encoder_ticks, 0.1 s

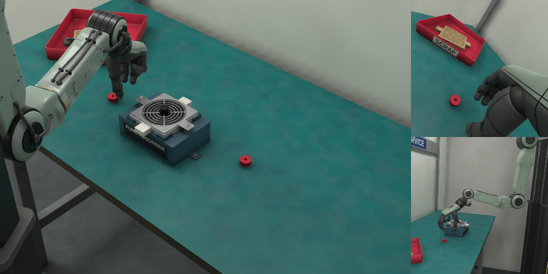R joints 12 -1 103 7 -65 -10, 564 -58 78, 0 1 -100, 100 -4 0, 46, tips 19 23 149, 31 89 150, 8 89 150, -13 48 80. Torso joints 834. Base. Camera -693 -530 992, 76 16 -63, 21 -98 1
2183,2031,3222,2128,1305,1931,46,19,23,149,31,89,150,8,89,150,-13,48,80,834,0,0,2048

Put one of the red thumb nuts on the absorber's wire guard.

2136,2058,3157,2132,1341,1911,48,19,23,149,31,90,150,8,90,150,-13,49,80,834,0,0,2048
